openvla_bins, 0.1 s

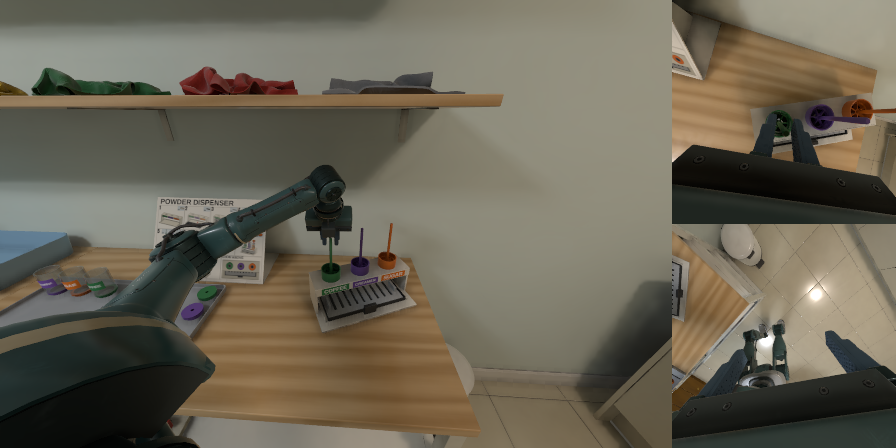R 422 16 92, 0 89 45, 83 25 -50, 110. L -15 45 626, 1 61 79, 100 1 -2, 22. Base. Head 34 27. Camera 552, 0 -89 -45

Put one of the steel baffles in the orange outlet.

128 128 128 128 128 128 255 128 127 126 128 128 128 51 128 128 128 128 128
